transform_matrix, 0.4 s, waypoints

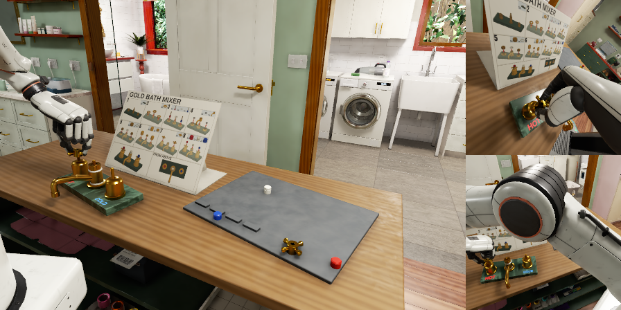R 680 188 117, 1 0 -100, 6 -100 0, 8, tips 20 45 176, 22 85 178, 9 64 89, -15 61 79, -32 59 72. Base. Camera -191 -369 464, 93 6 -36, 8 -100 2
matrix: 0.998 0.057 0.009 0.680 0.057 -0.998 -0.001 0.188 0.009 0.002 -1.000 0.117; gripper: 0.008; thumb: 0.020 0.045 0.176; index: 0.022 0.085 0.178; middle: 0.009 0.064 0.089; ring: -0.015 0.061 0.079; little: -0.032 0.059 0.072
base: 0.000 0.000 0.000

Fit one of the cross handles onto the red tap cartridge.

matrix: 0.998 0.057 0.006 0.680 0.057 -0.998 -0.003 0.188 0.006 0.003 -1.000 0.101; gripper: 0.000; thumb: 0.024 0.068 0.169; index: 0.026 0.062 0.170; ring: -0.014 0.060 0.080; little: -0.030 0.059 0.072
